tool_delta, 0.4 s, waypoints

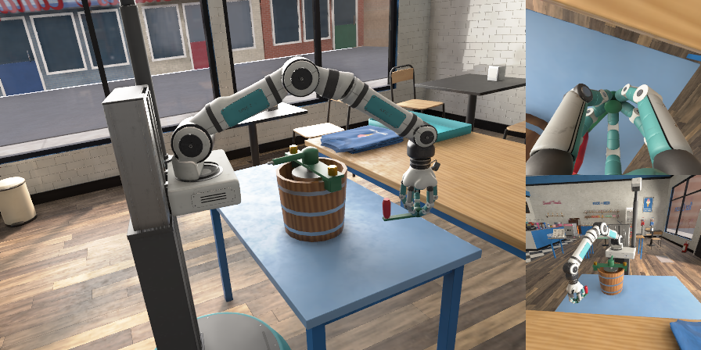R 442 604 1102, 1 100 0, -26 0 -96, 19, tips 0 -17 145, 17 -5 146, 10 14 146, -11 14 146, -17 -5 146. Base. Camera 1412, -4 37 93, 100 10 0

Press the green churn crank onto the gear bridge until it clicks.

R501499335500499500485t500515491i477507485m486482485r515481485l524505484 B500500500
